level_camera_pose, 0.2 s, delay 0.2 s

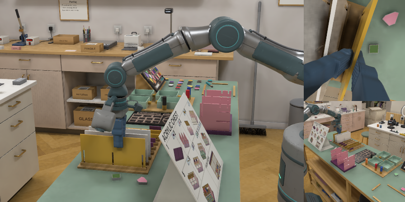R -119 559 1280, 1 100 0, -20 0 -98, 4. Base. Camera 1522, 0 30 95, 100 1 0
R470640570501600500480500402004 B500500500

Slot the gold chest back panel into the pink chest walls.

R470631570500600500480500402000
